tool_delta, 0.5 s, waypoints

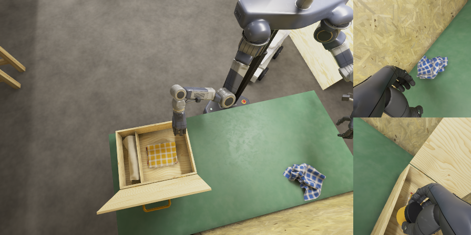R 29 1030 369, 0 100 0, 8 0 -100, 38, tips 15 20 124, 21 72 125, 4 74 125, -12 67 122, -27 88 110. L 845 936 326, 0 100 0, 10 0 99, 46, tips 15 -16 124, 21 -77 125, 4 -77 125, -13 -78 122, -28 -80 109. Base. Camera 2060, 0 92 39, 100 0 0

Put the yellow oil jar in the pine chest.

R494507576500500488485t501520496i499489497m500493498r500500500l500501500 L500500500500500500501t500500500i500499500m500500500r500499500l500500500 B500500500
